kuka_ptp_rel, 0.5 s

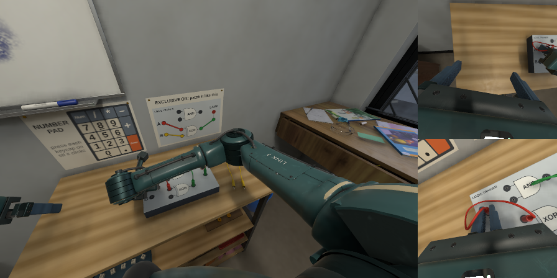R joints 78 2 -98 90 38 -91 107, 509 45 846, 64 -14 -75, -24 -97 -2, 10. L joints 114 81 -112 129 -103 65 -144, 432 296 959, 48 -13 -87, -27 -96 0, 110. Torso joints 345. Base. Camera 111 -34 1289, 75 -32 -58, -39 -92 0

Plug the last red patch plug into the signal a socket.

R: PTP_REL {A1 -0.07, A2 -0.11, A3 -0.03, A4 -0.15, A5 -0.06, A6 -0.04, A7 -0.14}
R: GRIP(22.3)
L: PTP_REL {A1 -0.13, A2 -0.08, A3 -0.10, A4 -0.14, A5 -0.08, A6 -0.17, A7 -0.03}
